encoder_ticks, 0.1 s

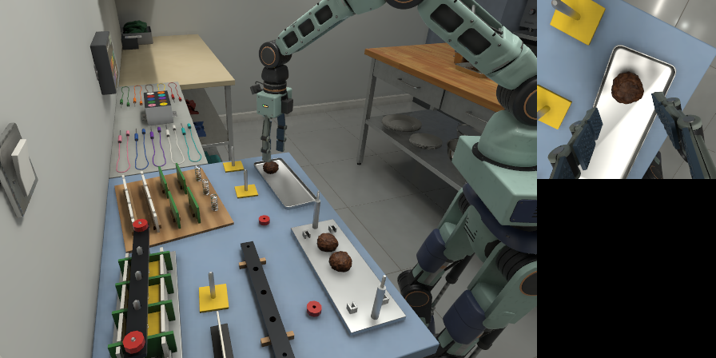R joints 6 49 -21 81 20 53 -3, 580 -199 84, 0 0 -100, -50 -87 0, 66. Torso joints 438. Base. Camera 556 768 586, 3 -85 -53, -100 -4 1
2119,2606,1804,2971,2277,2655,2011,66,438,0,0,2048

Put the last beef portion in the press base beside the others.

2128,2615,1804,2957,2279,2652,2009,66,439,0,0,2048
